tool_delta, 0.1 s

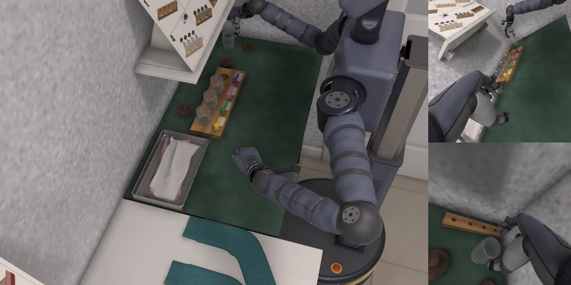R 1 1271 1603, -13 99 11, -76 -17 63, 63, tips 15 8 124, 24 85 125, 6 85 125, -10 40 66, -22 39 59. L 54 1216 848, -11 94 33, 29 35 -89, 40, tips 15 -19 124, 21 -74 125, 4 -74 126, -13 -75 122, -28 -77 110. Base. Camera 1372, -4 79 61, 100 5 0

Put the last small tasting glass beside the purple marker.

R501500503t500500500i500500500m500500500r500500500l500500500 L500500500500500500499t500499500m500500500l500500500
